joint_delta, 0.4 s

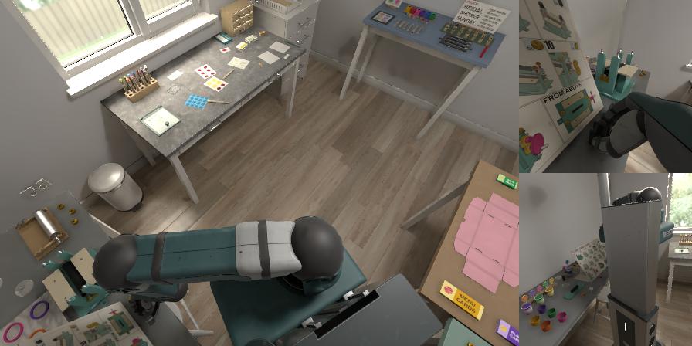R joints -66 84 99 -52 45, 240 489 883, -26 46 -85, 85 52 2, 16, tips 16 31 124, 24 61 125, 7 62 125. Torso joints 928. Base. Head -28 58. Camera 1 141 1865, 47 -25 -85, -47 -88 0

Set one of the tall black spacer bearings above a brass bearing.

R500439558502500485t501515495i499492498m500493497 B500500500
